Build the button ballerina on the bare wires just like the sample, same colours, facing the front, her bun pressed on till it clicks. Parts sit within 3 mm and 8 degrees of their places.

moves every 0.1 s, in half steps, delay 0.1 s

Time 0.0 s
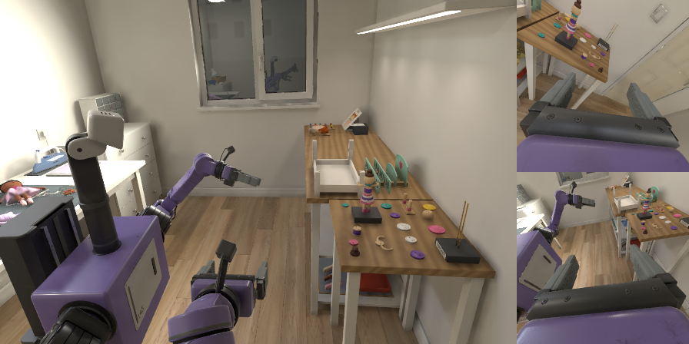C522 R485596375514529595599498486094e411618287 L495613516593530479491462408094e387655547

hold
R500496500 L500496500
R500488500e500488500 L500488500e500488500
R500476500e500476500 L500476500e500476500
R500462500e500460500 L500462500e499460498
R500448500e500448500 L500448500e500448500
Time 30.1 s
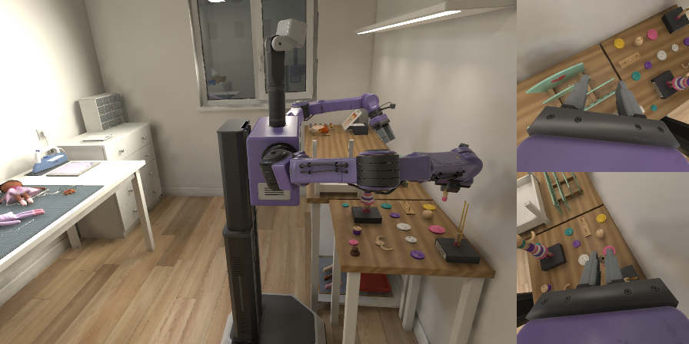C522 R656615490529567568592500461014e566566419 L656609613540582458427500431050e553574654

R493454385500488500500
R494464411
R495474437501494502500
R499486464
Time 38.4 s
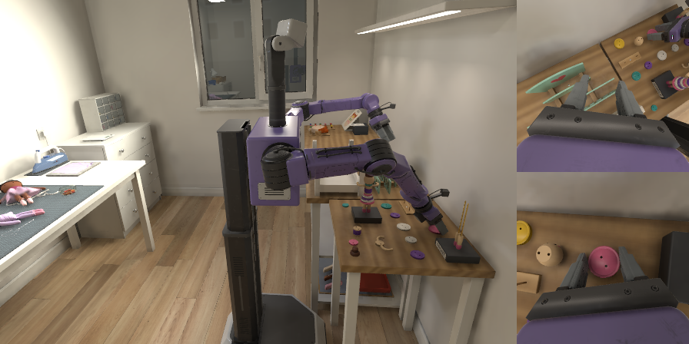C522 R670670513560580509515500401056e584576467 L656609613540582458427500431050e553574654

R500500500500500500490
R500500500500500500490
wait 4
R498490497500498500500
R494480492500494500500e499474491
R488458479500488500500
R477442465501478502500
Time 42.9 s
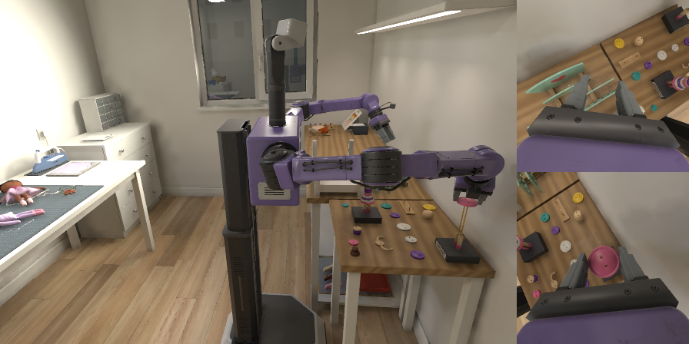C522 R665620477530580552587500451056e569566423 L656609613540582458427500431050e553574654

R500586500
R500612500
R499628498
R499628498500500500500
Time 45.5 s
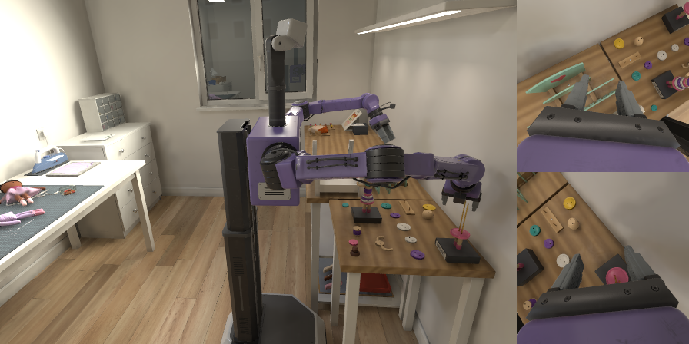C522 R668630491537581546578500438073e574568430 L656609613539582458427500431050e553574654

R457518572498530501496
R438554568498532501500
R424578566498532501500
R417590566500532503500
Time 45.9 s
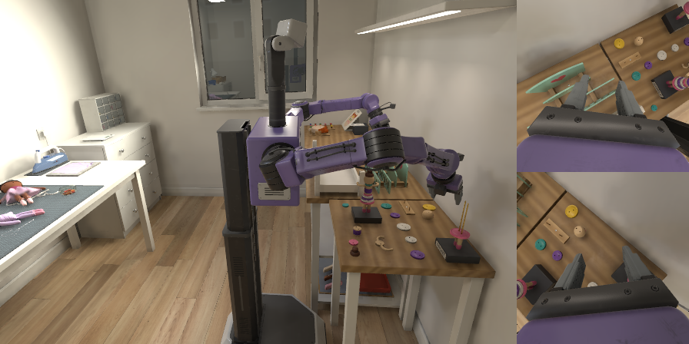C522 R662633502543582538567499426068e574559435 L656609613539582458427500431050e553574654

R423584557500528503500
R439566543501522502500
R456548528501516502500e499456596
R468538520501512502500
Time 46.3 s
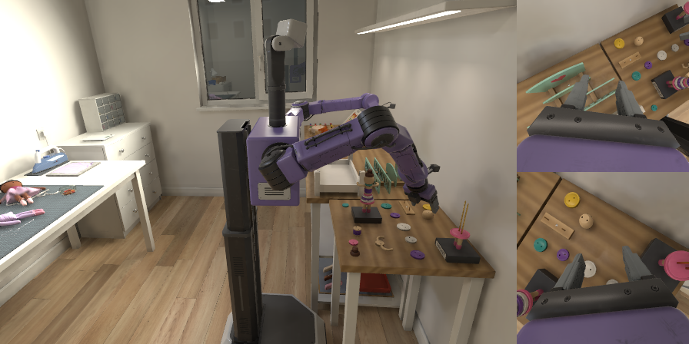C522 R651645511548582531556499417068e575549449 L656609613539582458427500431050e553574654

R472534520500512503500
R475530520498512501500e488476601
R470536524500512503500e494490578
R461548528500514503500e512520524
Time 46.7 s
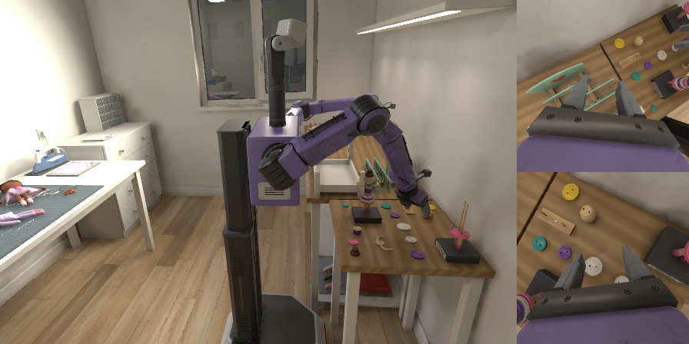C522 R647651514549582528550500414068e574544464 L656609613539582458427500431050e553574654

R454556532500518503500
R462550529500516500500
R475536523502512499500
R486520515
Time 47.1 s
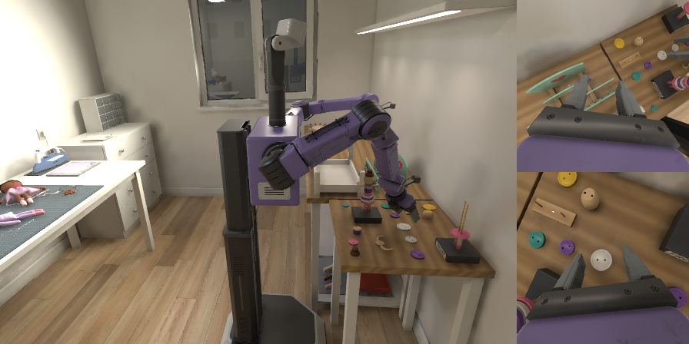C522 R640659519550583524543500410068e576548467 L656609613539582458427500431050e553574654

hold
R498502504500502500500
hold
hold
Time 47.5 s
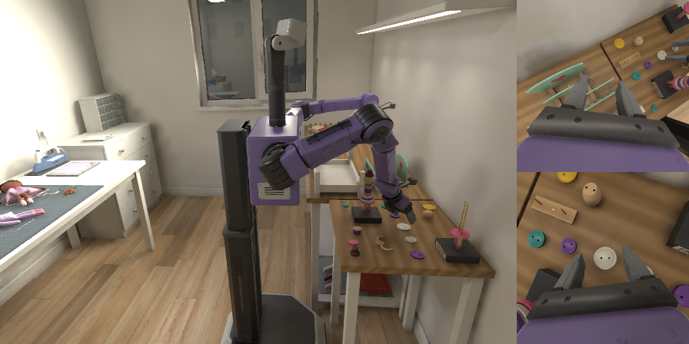C522 R639661520551583523541500409068e577550465 L656609613540582458427500431050e553574654

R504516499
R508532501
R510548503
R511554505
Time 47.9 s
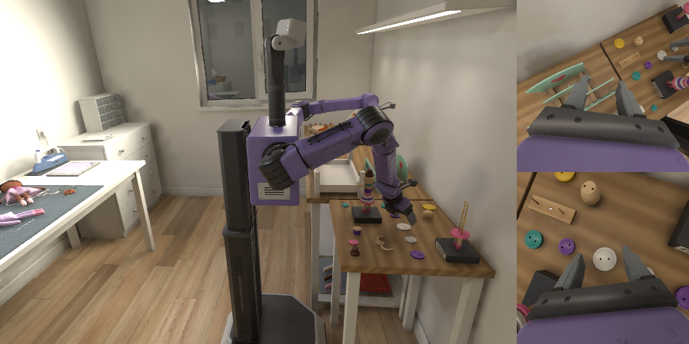C522 R640663520551583523541500409068e578552466 L656609613540582458427500431050e553574654

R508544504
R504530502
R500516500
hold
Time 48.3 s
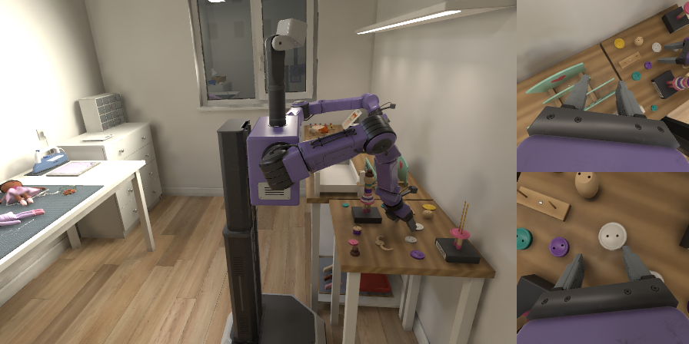C522 R641670521551583523541500409068e581559466 L656609613539582458427500431050e553574654

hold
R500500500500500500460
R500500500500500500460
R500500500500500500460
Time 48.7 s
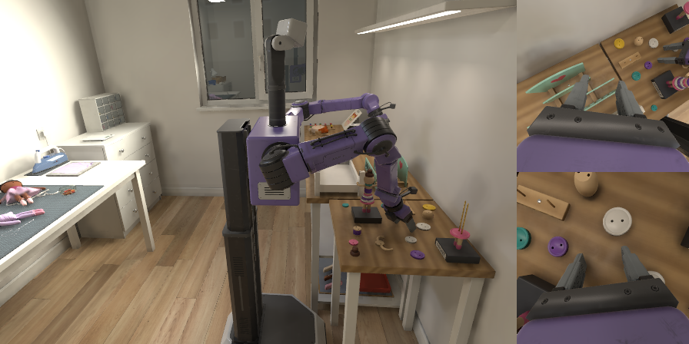C522 R641671521551583523541500409049e581560466 L656609613540582458427500431050e553574654

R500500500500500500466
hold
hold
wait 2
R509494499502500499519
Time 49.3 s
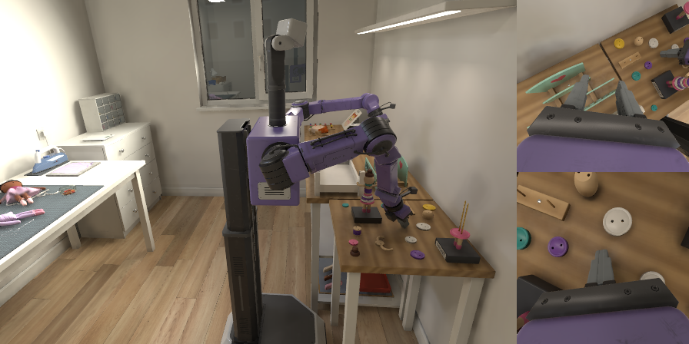C522 R641671521551583523541500409000e581560466 L656609613539582458427500431050e553574654

R520486498500500497540
R543474494502500496536
R560462492501500494528
R575456491503500493500
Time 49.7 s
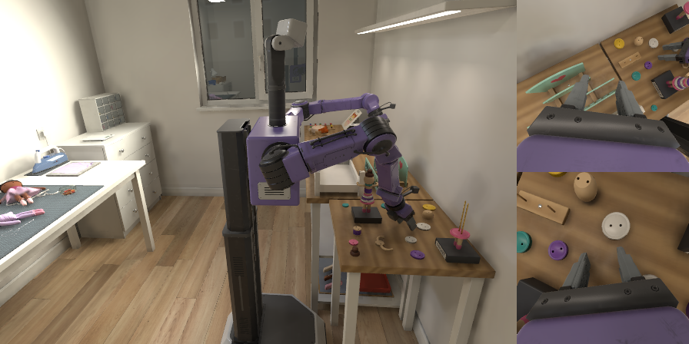C522 R643669521552582523541500409050e581559466 L656609613540582458427500431050e553574654

R577454492e494488523
R564462494504500495500e498496511
R547470494e500502500
R527482496e501502494
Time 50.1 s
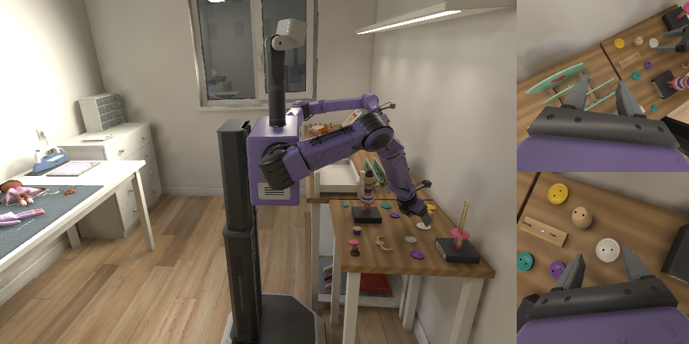C522 R655663519554581524541500409068e580557470 L656609613540582458427500431050e553574654

R513490498e501502494
hold
hold
hold
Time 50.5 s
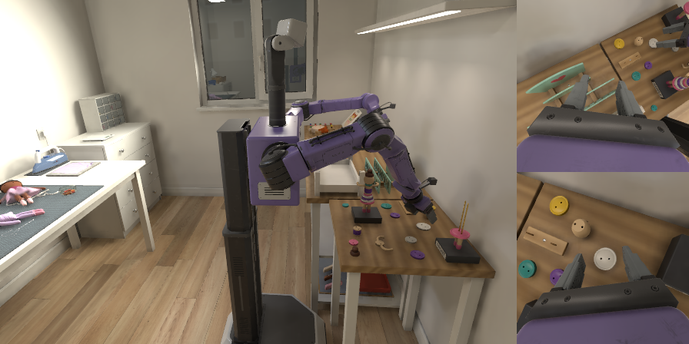C522 R658660519555580525541500409068e580558469 L656609613540582458427500431050e553574654

hold
R504516502
R507534503
R511550505
R511554505
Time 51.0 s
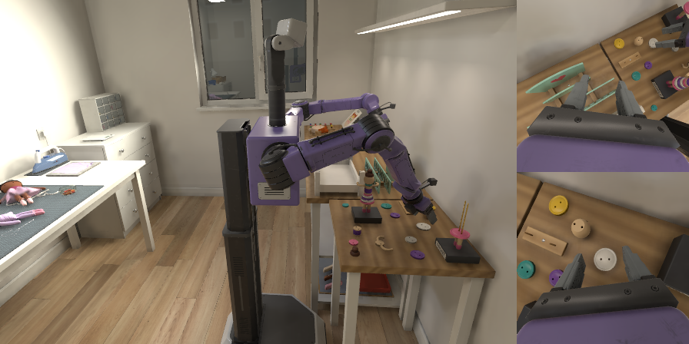C522 R658662519555580525541500409068e581559469 L656609613540582458427500431050e553574654

R508544501
R504532502
hold
R500506500
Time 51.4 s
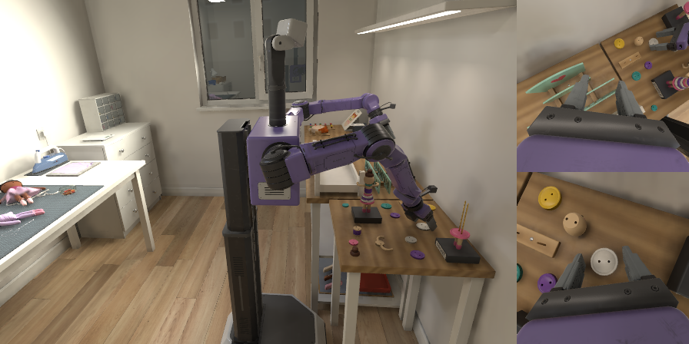C522 R660670520554580525541500409068e582566470 L656609613539582458427500431050e553574654

hold
R499500498500500500460
R500500500500500500460
R500500500500500500460
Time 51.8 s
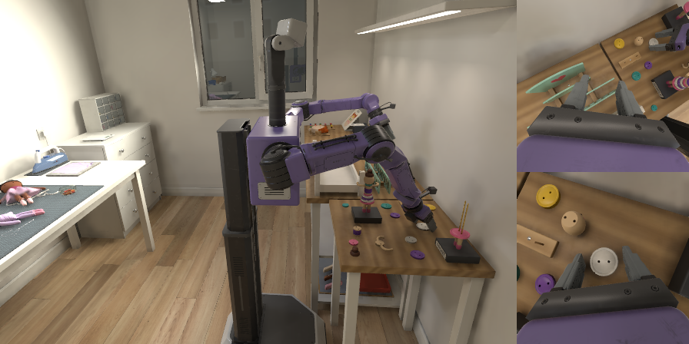C522 R660670520555580525541500409062e582567470 L656609613540582458427500431050e553574654

R500500500500500500490
R500500500500500500490
R500500500500500500490
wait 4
R499490496
R499478491500502500500
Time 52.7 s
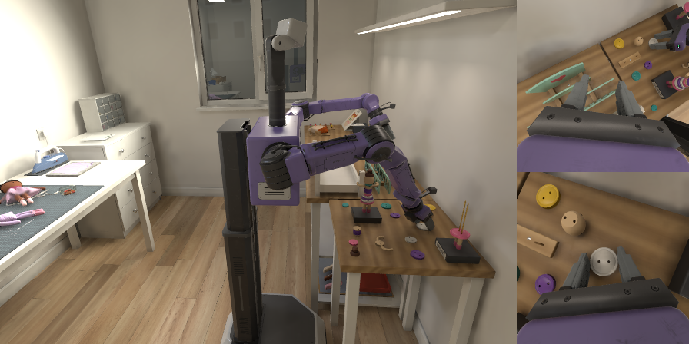C522 R660670520555580525541500409050e582567470 L656609613540582458427500431050e553574654

R498456477499506498500
R498436462499512498500
R497414443500518500500e476420473
R495400427500522500500
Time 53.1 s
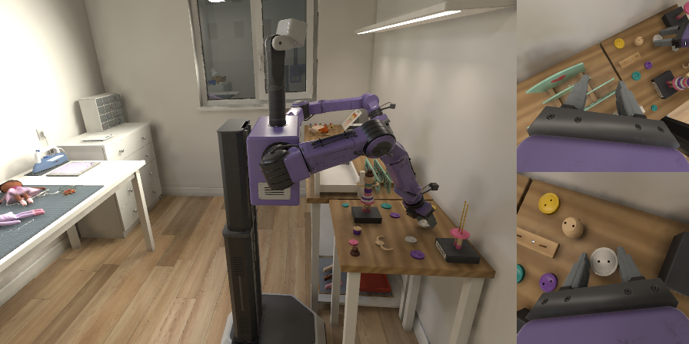C522 R660664516556580522538500407050e581562468 L656609613539582458427500431050e553574654

R493390417500524500500
R494386411500526500500
R494384409500528500500
R494384409501528502500
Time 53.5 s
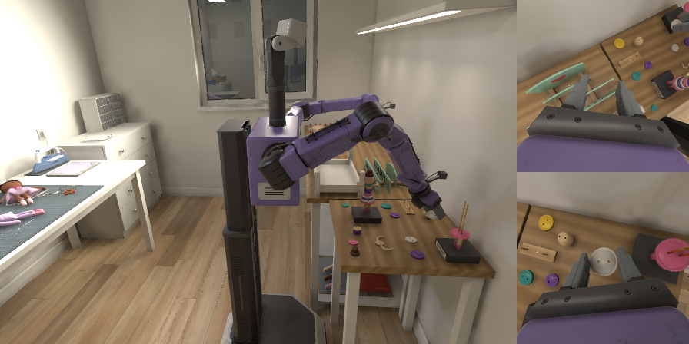C522 R659649505558579516527500404050e576548462 L656609613539582458427500431050e553574654

R494384409500528503500
R493386410500526503500
R493396417498524501500e445448450
R494408426500522500500e451456461
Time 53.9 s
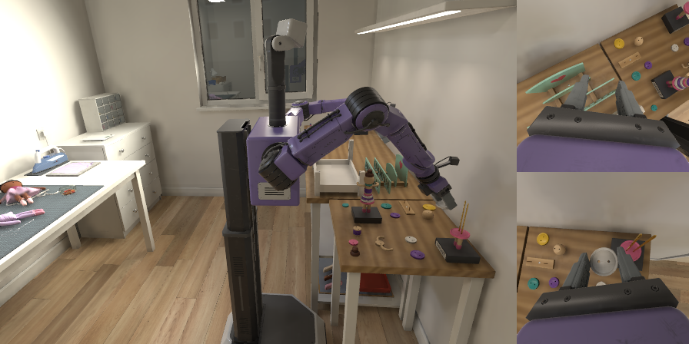C522 R658629489560580507511500401050e568537452 L656609613539582458427500431050e553574654

R495430445500518500500
R498450460
R498472477500508500500
hold
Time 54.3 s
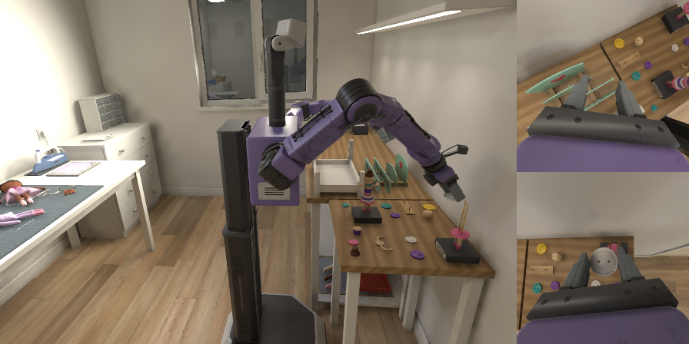C522 R658618481560580501502500400050e561531447 L656609613540582458427500431050e553574654

R499496496500502500500
R500498500
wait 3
R511500492
R526502484
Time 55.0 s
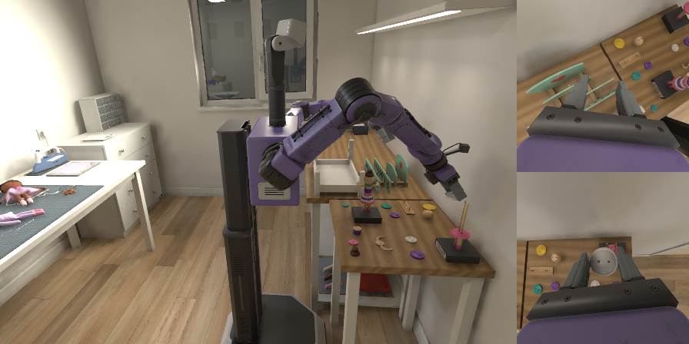C522 R658617480560580501501500400050e560531446 L656609613540582458427500431050e553574654

R543504474
R551508472
R542512476
R526516484
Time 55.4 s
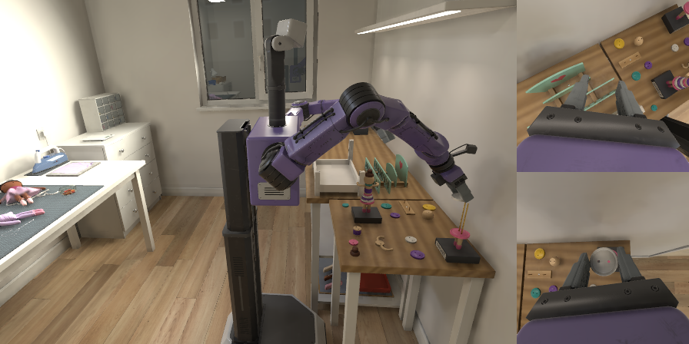C522 R663617477560580501501500400050e563534444 L656609613540582458427500431050e553574654

R513516494
R503512498
hold
hold
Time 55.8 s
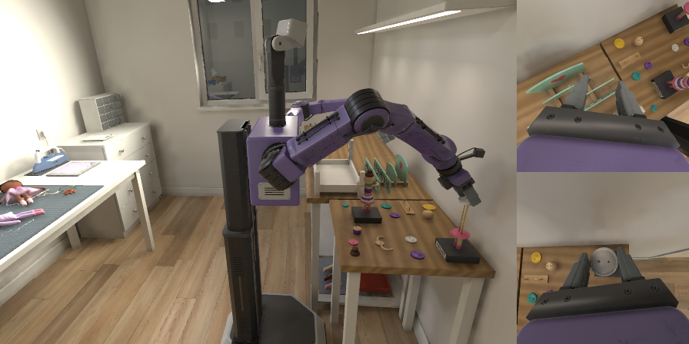C522 R666619475560580501501500400050e565537444 L656609613540582458427500431050e553574654

R500502500
hold
hold
R500520500
R500546500
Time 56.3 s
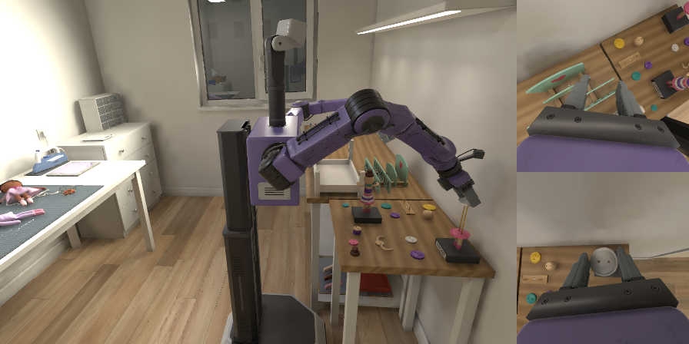C522 R666620475560580501501500400050e566537444 L656609613540582458427500431050e553574654

R499580498
R500606500e535534532
R500620500e540542540
R500620500e541546544
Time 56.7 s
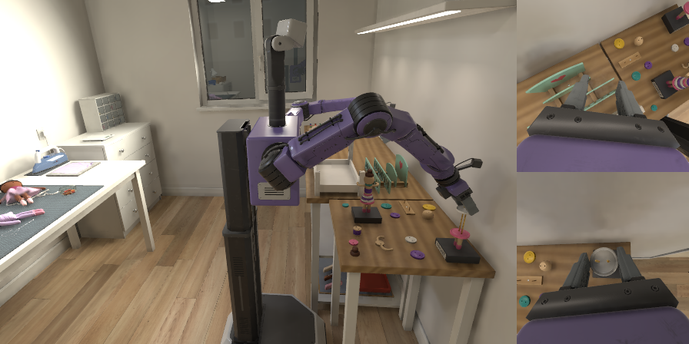C522 R666630475560580501501500400050e569541446 L656609613540582458427500431050e553574654

R497596500
R497568500
R497536500
hold
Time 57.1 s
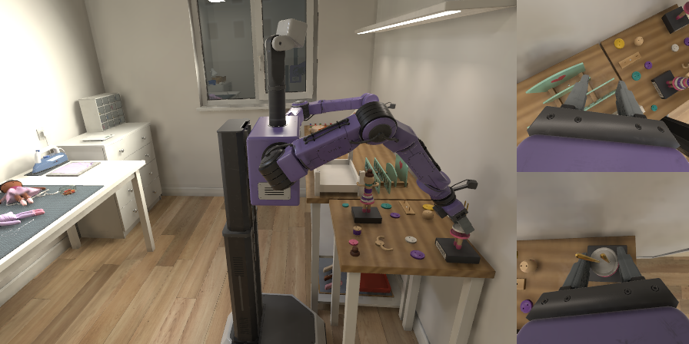C522 R666646475560580501501500400050e574547452 L656609613539582458427500431050e553574654

hold
hold
hold
R500500500500500500519
hold
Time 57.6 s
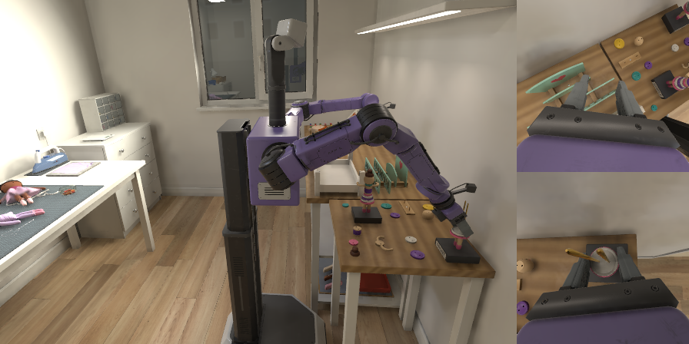C522 R666648475560580501501500400050e575548453 L656609613540582458427500431050e553574654

hold
hold
R497498500
R494492499
R483490500500496503500
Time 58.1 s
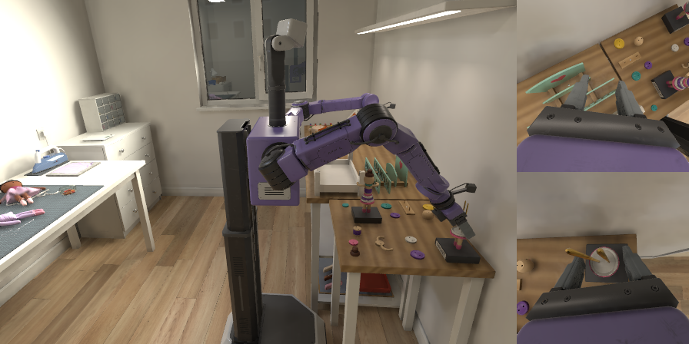C522 R666648475560580501501500400069e575548453 L656609613539582458427500431050e553574654

R466492500500490503500
R440504501500482503500
R414522499500474503500
R391540498499470506500
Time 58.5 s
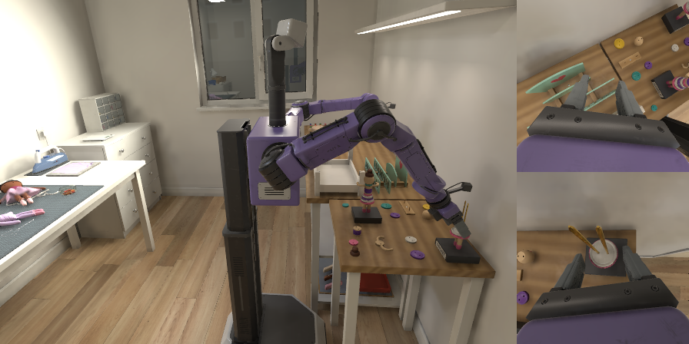C522 R660647475559580504507500400069e573545451 L656609613539582458427500431050e553574654

R378552500500466507500
R379554502499466506497
R387552503501468504500
R409544503500474503496
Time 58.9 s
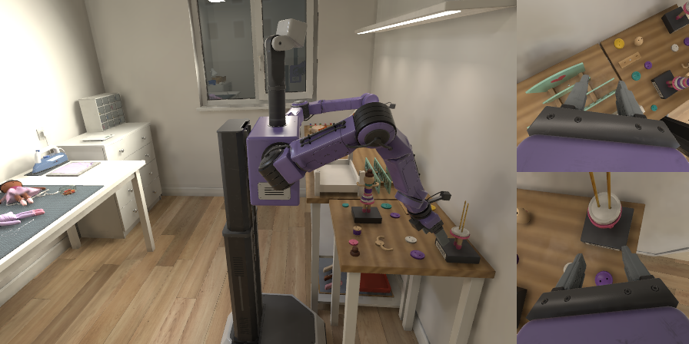C522 R642655475556582513524499403066e569545438 L656609613539582458427500431050e553574654

R433532503500480503500
R460520502
R478510501501492502500
hold
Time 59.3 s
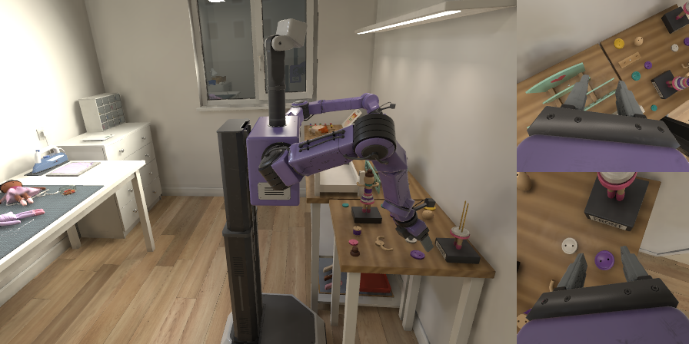C522 R632660475553583519534500406062e566549428 L656609613539582458427500431050e553574654

R497502500
R500500500500500500500
R500500500
hold
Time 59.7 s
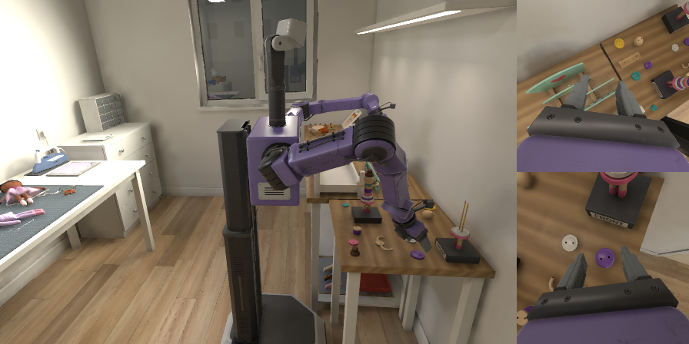C522 R631660475552583520535500406062e565550427 L656609613540582458427500431050e553574654

hold
R503516500
R508534501
R511550502
R512554504
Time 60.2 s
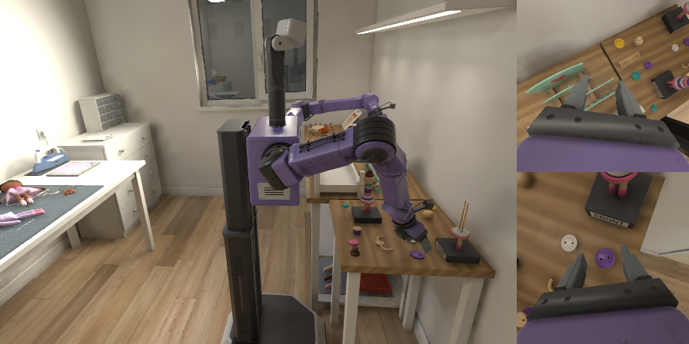C522 R631662475553583520535500406062e566551427 L656609613540582458427500431050e553574654

R508544501
R503532500
hold
hold
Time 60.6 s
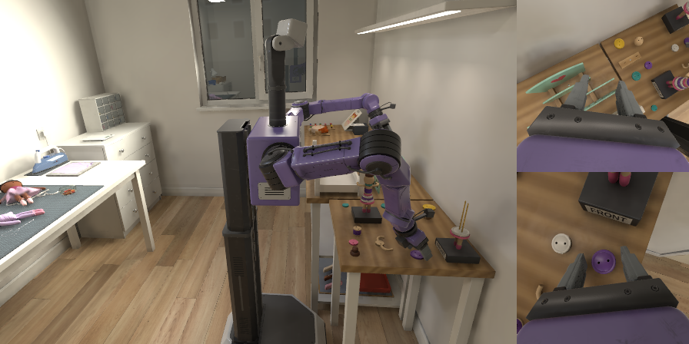C522 R633670476552583519535500406062e569559426 L656609613539582458427500431050e553574654

R500502500
R500500500500500500460
R500500500500500500460
R500500500500500500460
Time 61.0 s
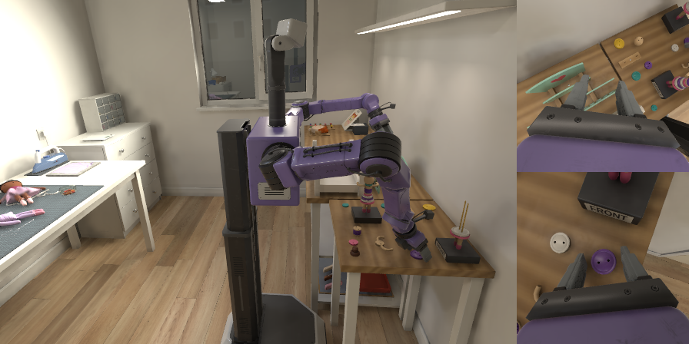C522 R633671476553583520535500406052e569560426 L656609613540582458427500431050e553574654

R500500500500500500490
R500500500500500500490
R500500500500500500490
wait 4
R503488500500502500500
R507474500500506500500
R519446499500512500500e497444534
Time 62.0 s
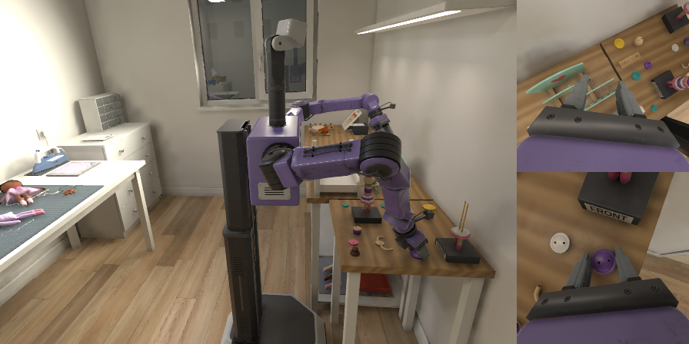C522 R633670476553583519535500406044e569560426 L656609613539582458427500431050e553574654

R530422498500520500500e494422551
R545396498500528500500e490400576
R557378497498536501500e483390598
R564368497498542501500e476388615
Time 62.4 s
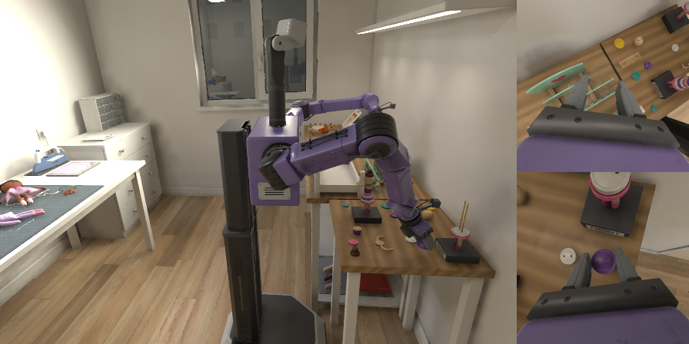C522 R638658476554583514524500403044e568550432 L656609613540582458427500431050e553574654

R567362494498546501500
R570360495499546498500
R568362496500546500500
R559374497502542499500
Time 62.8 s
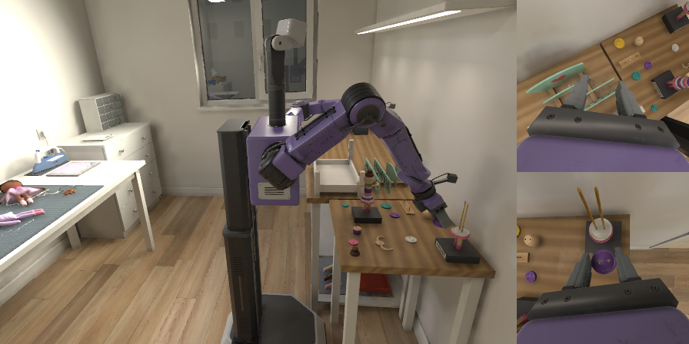C522 R649636475556583499501499400044e564534448 L656609613540582458427500431050e553574654

R549390497503538500500
R538416498501528502500
R526442499501520502500
R514468500
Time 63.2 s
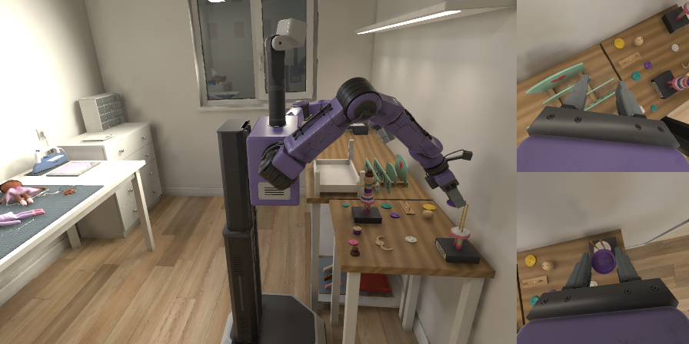C522 R657620474555583489481500402044e562530450 L656609613540582458427500431050e553574654

hold
hold
hold
hold
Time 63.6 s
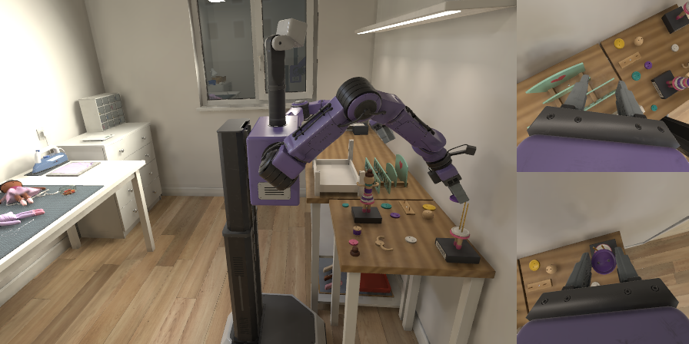C522 R658617474554583488478500403044e562530450 L656609613540582458427500431050e553574654

hold
R513500501
R527502500
R543504502
R550508502499500498500
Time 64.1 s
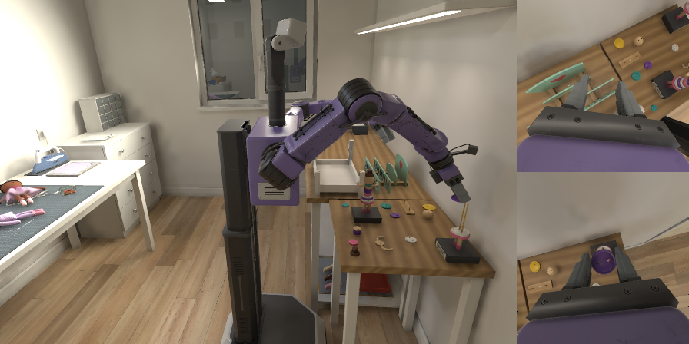C522 R660617474554583488478500403044e563531450 L656609613540582458427500431050e553574654

R540512501
R524516500
R510516500
R503512500
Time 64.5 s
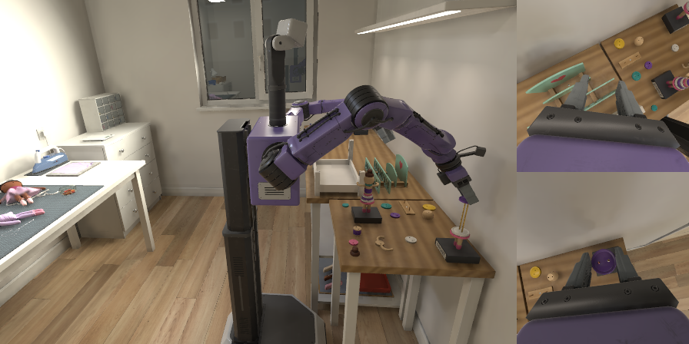C522 R666619475554583487478500403044e567536451 L656609613539582458427500431050e553574654

hold
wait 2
R499500498
hold
hold
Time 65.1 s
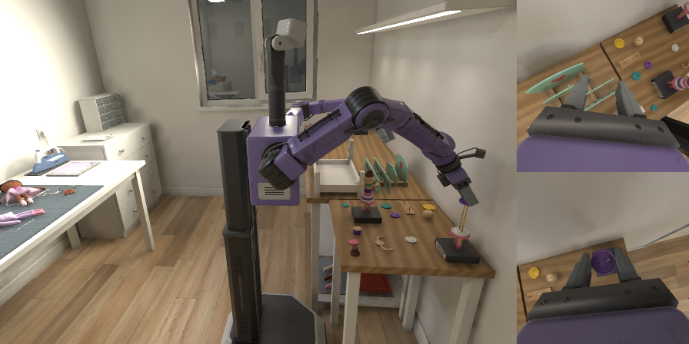C522 R666620475555583487478500403044e568537452 L656609613540582458427500431050e553574654

hold
R500520500
R500544500e512514514
R500578500e524528520
R500602500e530538525
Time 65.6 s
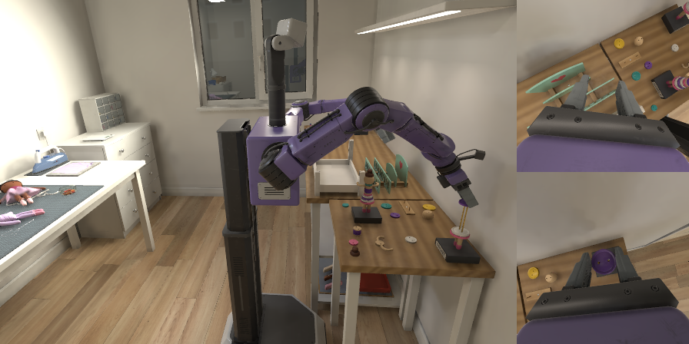C522 R666622475555583487478500403044e568537452 L656609613540582458427500431050e553574654

R500614500e536548526
R500612500e536550526
R500588500e528542522
R499560498
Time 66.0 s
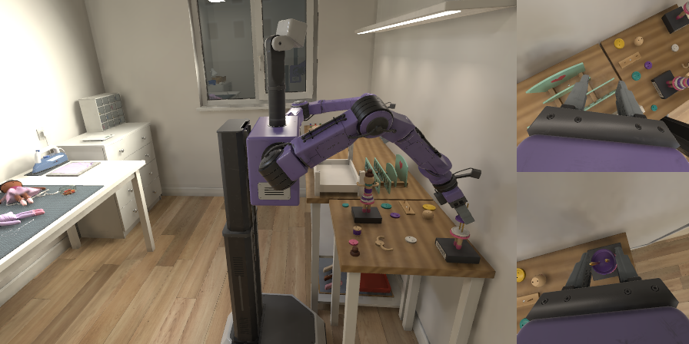C522 R666639475555583487477500403044e573544456 L656609613540582458427500431050e553574654

R498532501
hold
hold
hold
